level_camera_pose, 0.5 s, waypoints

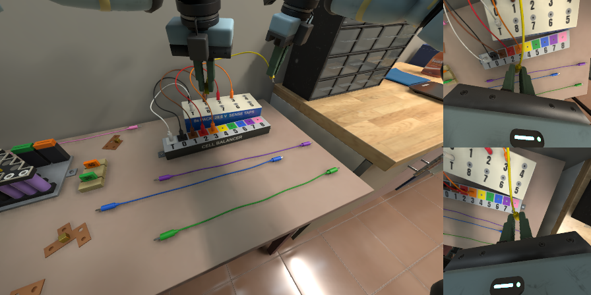R 142 149 460, -13 98 14, 67 -2 74, 11. L -35 151 364, 1 98 20, 99 2 -11, 11. Base. Camera 1169, 0 70 72, 100 0 0
R536537365487598514567498574011 L491538341501598520599502489011 B500500500

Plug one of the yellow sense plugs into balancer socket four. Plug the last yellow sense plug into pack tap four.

R524545390449573545566500575000 L500553350508572568599500488000
